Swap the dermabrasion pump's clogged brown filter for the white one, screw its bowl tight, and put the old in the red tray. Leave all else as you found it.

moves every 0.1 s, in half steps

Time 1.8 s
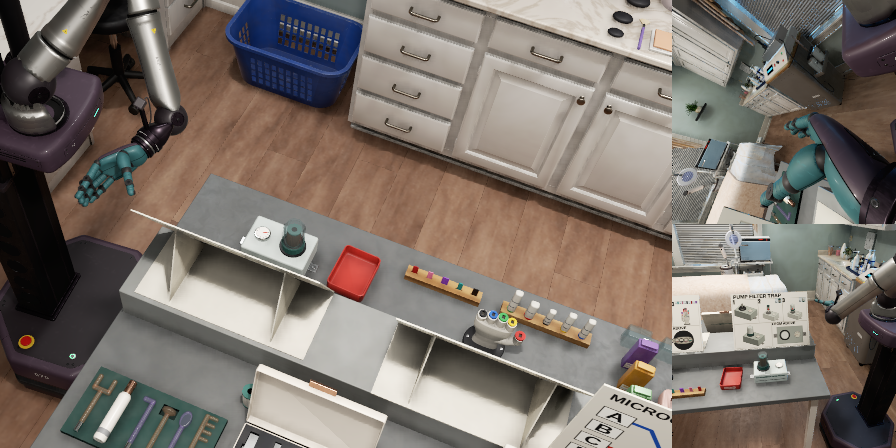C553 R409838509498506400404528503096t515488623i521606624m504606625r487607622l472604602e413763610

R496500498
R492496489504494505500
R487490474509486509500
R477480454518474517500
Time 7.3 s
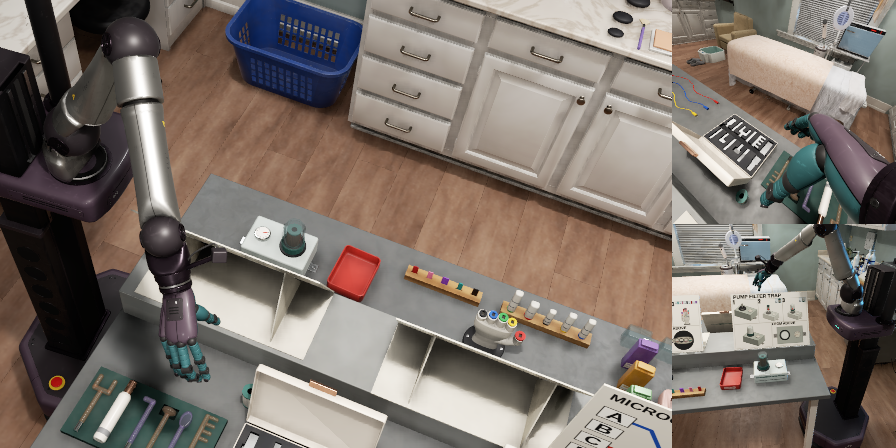C553 R473834418542590495489500401096t515488623i521606624m504606625r487607622l472604602e430743521

hold
hold
Rr500499500
Ri501500500m501500500r500480501l501492504
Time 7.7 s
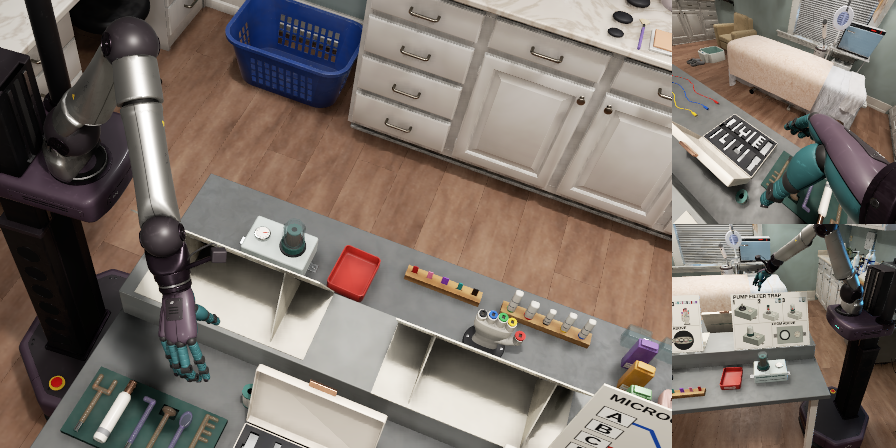C553 R473834418542590495489500401096t515488623i521606624m504606625r487605622l472604602e430743521

Ri502500500m502500500r501448487l503463506
Ri502500500r502438457l507439486
Rr502461448l506448460
Rr502488463l504476456
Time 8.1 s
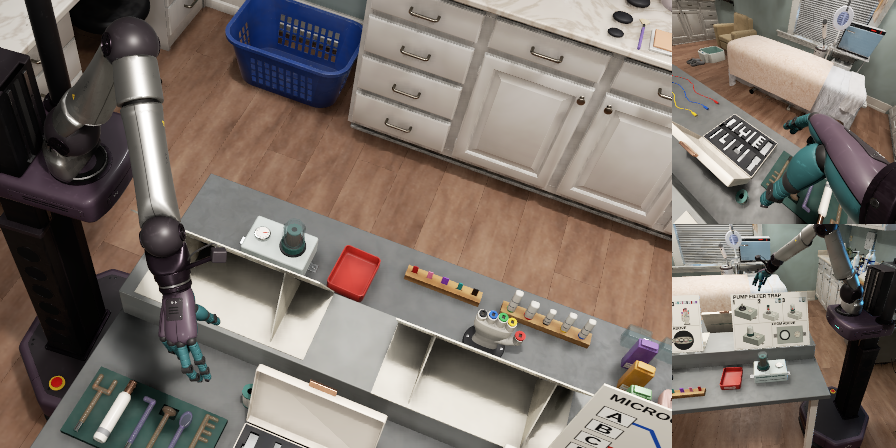C553 R473834418542590495488500401096t515488623i523606624m506606625r490540575l479538578e430743521

Rr501499488l500497472
Rr500500498l500500492
R499498502501500498500t500505501i500492501m500494500r500500497l500501496
R501488510504506489500t500512501i500486501m500488500
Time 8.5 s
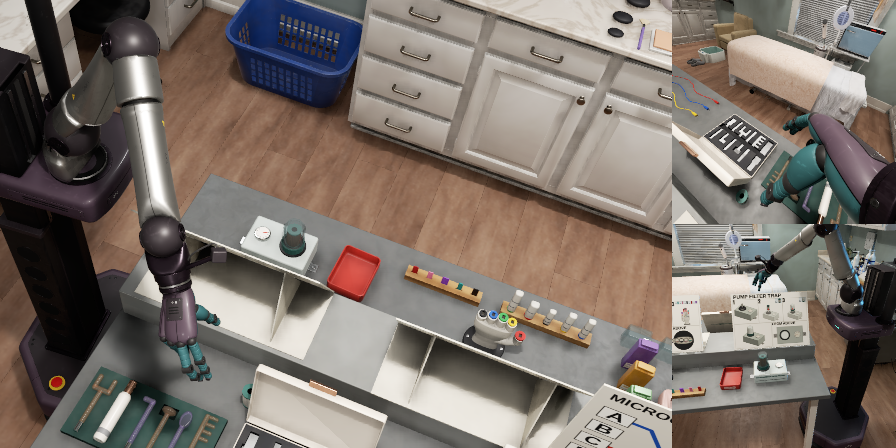C553 R473834418543590496488501401095t515491624i523600625m506603625r490540568l478539560e430743521

R504476518508514477500t500513501m500488500
R506458531514524462500t500506500i501496500m500495500
R510446540518532450500
R513438548523536442500t500507500i500496500m500496500r500500499
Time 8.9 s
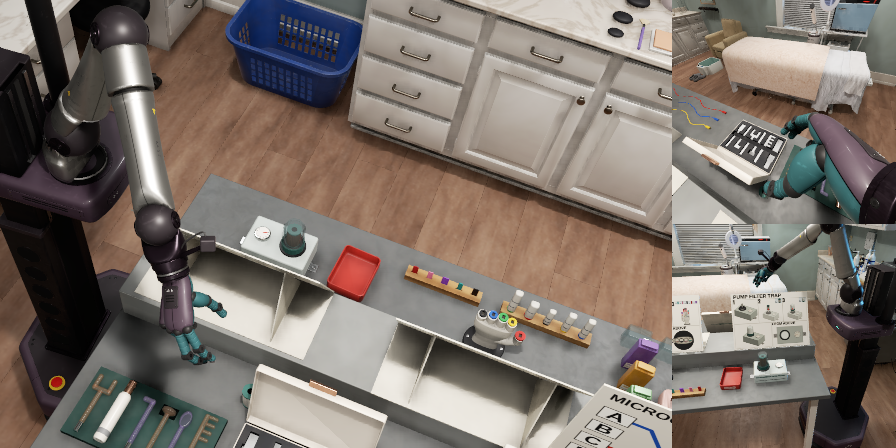C553 R475827423560580495476512404078t515500624i524592625m506594625r490540566l478539559e425740525

R515436552524538438500t500502500i500499500m500497500
R515436552524538435500t500508500i500497500m500496500
R514436553524540435500t500498500i500501500m501500500
R516438554524540435500i500501500r500500501
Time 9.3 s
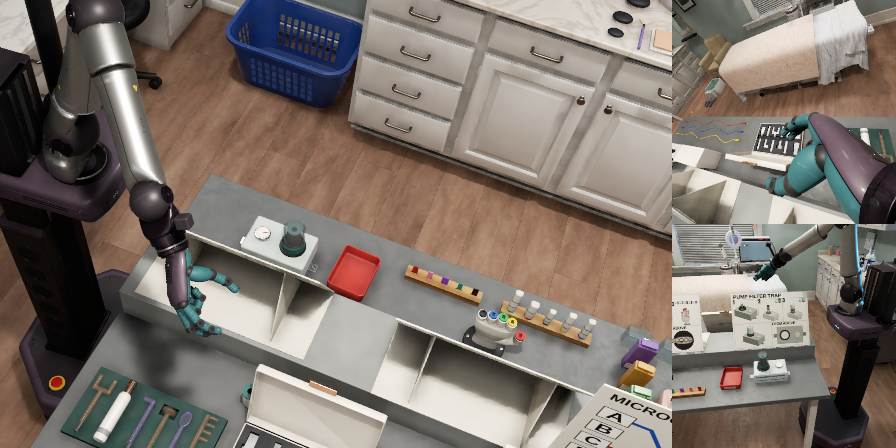C553 R479815431583554487464535414070t515505624i524590625m506591625r490540566l478539559e414735531

R518440555525540436500m500501500
R518446555525540436500
R521450554525540436500
R521454554525540436500
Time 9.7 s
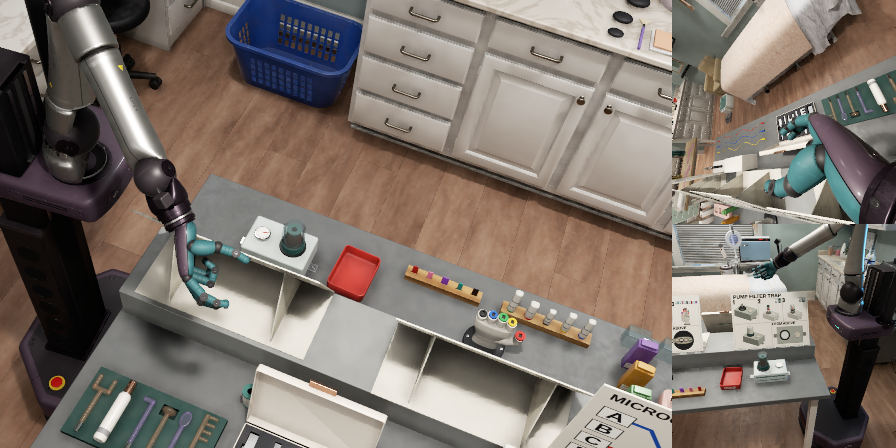C553 R482806438593528474463557427073t515503624i524591625m506591625r490540566l478540559e403732537

R522456555524540438500
R521460557524540438500
R523462558524540438500
R524466556526542439500
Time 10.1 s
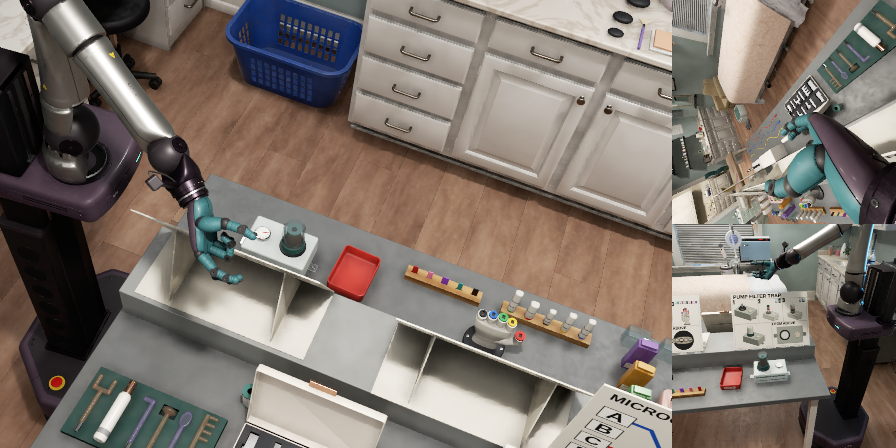C553 R486797448588497452474580447073t515503624i524591625m506592625r490540566l478540559e393731537

R526470557526542439500
R528476558526542439500
R528482558526542439500
R529486556526542439500
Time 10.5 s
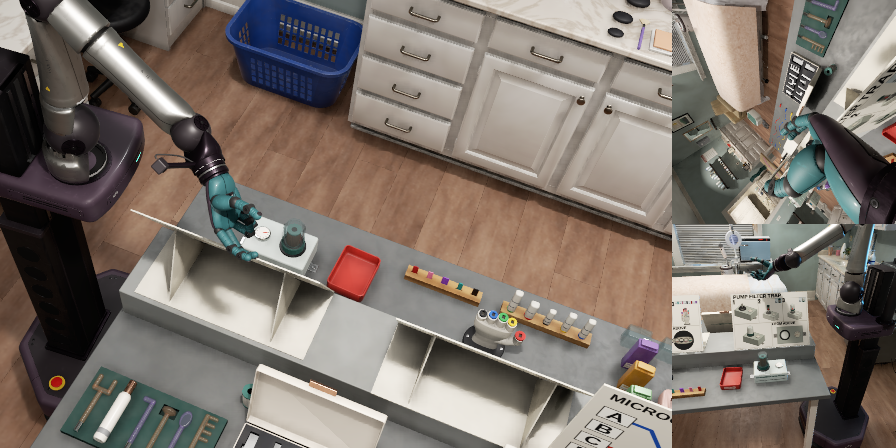C553 R490793457569479431493593464073t515503624i524591625m506592625r490540566l478540559e392731537

R529492556528544440500e539504524
R529498556530544441500e548506528
R529502556530544441500e553508533
R528508554530542441500e554508534
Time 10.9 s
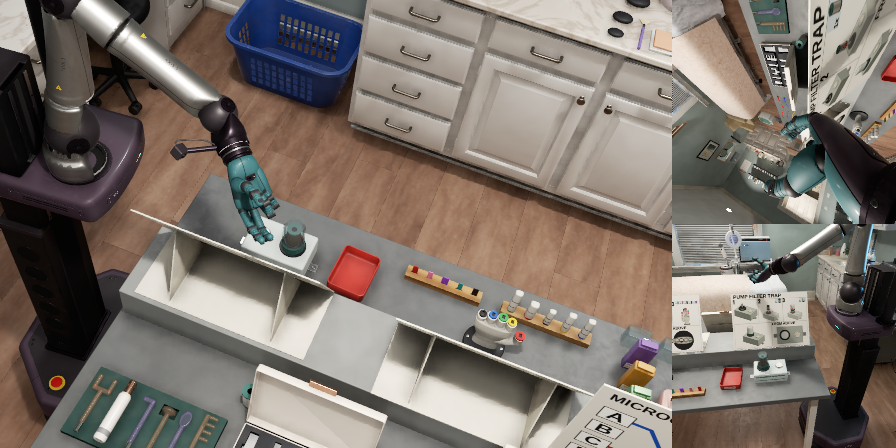C553 R494792465541473413519596479073t515503624i524591625m506592625r490540566l478540559e400732541

R525514550528540445500
R522518544526534453500
R516518534520528463500
R509512521512516477500
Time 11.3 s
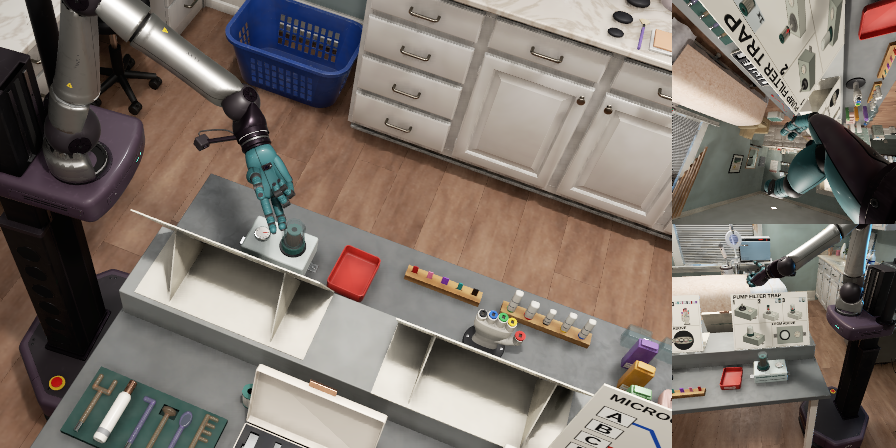C553 R497795472516478404540591486073t515503624i524591625m506592625r490540566l478540559e408734546

hold
R497500501502502496500
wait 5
R495500497
hold
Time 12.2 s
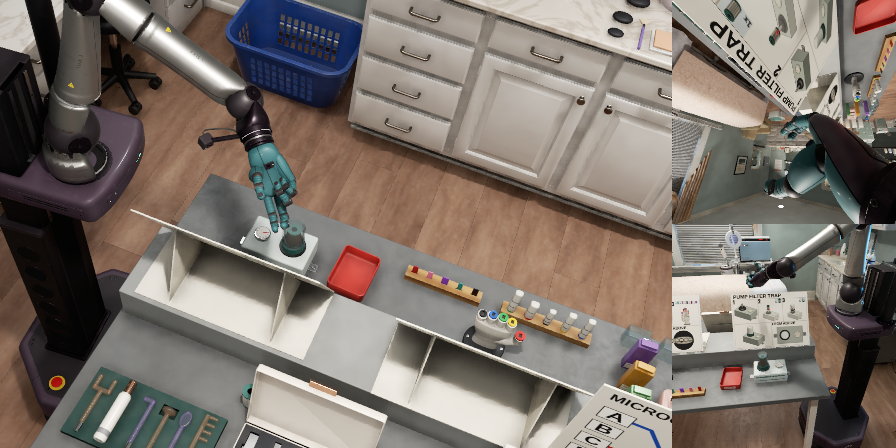C553 R497796473514479403542590487073t515503624i524591625m506592625r490540566l478540559e409734547

R495498497
hold
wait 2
R502508508506508489500
R508516518514516478500
